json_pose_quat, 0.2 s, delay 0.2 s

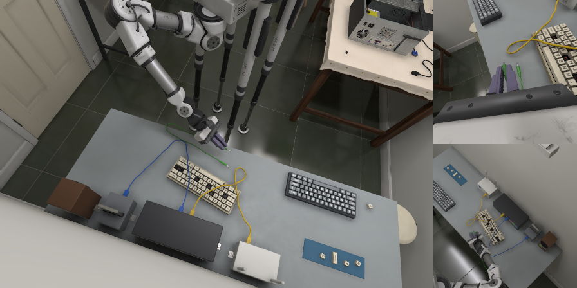R 506 344 86, -16 80 -58, 98 19 -1, 8. Base. Camera 899 544 945, -39 -23 -89, -66 74 10
{"arm": {"position": [0.506, 0.344, 0.086], "rotation": [0.355, -0.567, -0.686, -0.287], "gripper": 0.008}, "base": [0.000, 0.000, 0.000]}

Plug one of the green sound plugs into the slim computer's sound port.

{"arm": {"position": [0.559, 0.313, 0.139], "rotation": [0.309, -0.664, -0.590, -0.339], "gripper": 0.000}}
